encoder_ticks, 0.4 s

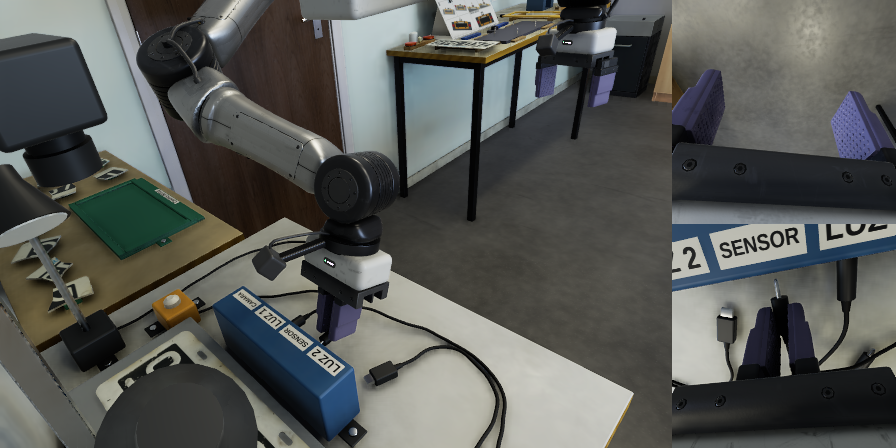R joints 28 64 -43 80 -131 79 -77, 460 -601 50, 0 -34 -94, -100 0 0, 11. L joints 70 14 -84 96 70 -89 155, 478 -30 172, 3 -6 -100, -96 27 -5, 94. Torso joints 403. Camera 770 -836 434, -65 54 -53, 69 72 -12
2368,2772,1558,2959,556,2944,1176,11,2848,2210,1090,3143,2843,1033,3810,94,403

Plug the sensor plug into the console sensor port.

2371,2778,1560,2936,564,2932,1153,0,2848,2210,1090,3143,2843,1033,3811,94,403
